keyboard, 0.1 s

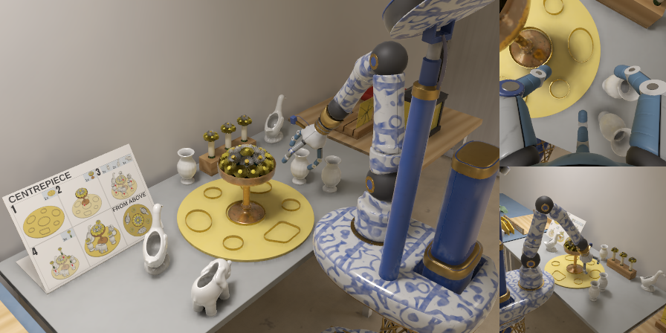R 174 955 1585, -48 85 21, 67 20 71, 104, tips 0 -60 147, 52 30 146, -52 30 146. Base. Camera 1130, 1 53 85, 100 -1 0

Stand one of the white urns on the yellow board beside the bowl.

> d2 r2 w6 i4 q4 l3
